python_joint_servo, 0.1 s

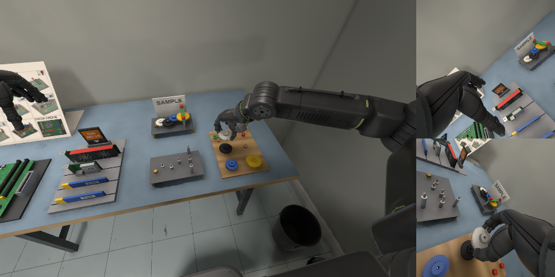R joints 89 58 -94 115 70 -53 30, 514 -159 118, 0 0 -100, 83 56 0, 40, tips 13 12 104, 20 66 105, 5 65 105, -8 35 47, -18 35 43. L joints -18 122 31 112 97 -58 42, 500 305 302, 0 0 -100, -100 0 0, 81, tips 13 10 103, 18 -89 104, 3 -90 105, -11 -90 102, -24 -88 86. Torso joints 711. Base. Head -12 47. Camera 131 -16 530, 66 -14 -73, -21 -98 0
right.servo_j([1.558, 1.007, -1.636, 2.015, 1.221, -0.927, 0.526])
right.gripper.move(0.040)
right.move_thumb(0.013, 0.012, 0.104)
right.move_index(0.020, 0.066, 0.105)
right.move_middle(0.005, 0.065, 0.105)
right.move_ring(-0.008, 0.035, 0.047)
right.move_little(-0.018, 0.035, 0.043)
left.servo_j([-0.311, 2.123, 0.540, 1.959, 1.699, -1.013, 0.741])
left.gripper.move(0.081)
left.move_thumb(0.013, 0.010, 0.103)
left.move_index(0.018, -0.089, 0.104)
left.move_middle(0.003, -0.090, 0.105)
left.move_ring(-0.011, -0.090, 0.102)
left.move_little(-0.024, -0.088, 0.086)
torso.move(0.711)
base.move(0.000, 0.000, 0.000)
head.move(-0.209, 0.821)

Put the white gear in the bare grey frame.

right.servo_j([1.544, 0.843, -1.622, 2.040, 1.103, -1.000, 0.738])
right.gripper.move(0.025)
right.move_thumb(0.014, 0.025, 0.103)
right.move_index(0.019, 0.059, 0.104)
right.move_middle(0.005, 0.058, 0.103)
right.move_ring(-0.009, 0.035, 0.047)
right.move_little(-0.018, 0.035, 0.042)
left.servo_j([-0.310, 2.122, 0.540, 1.959, 1.700, -1.014, 0.741])
head.move(-0.207, 0.819)
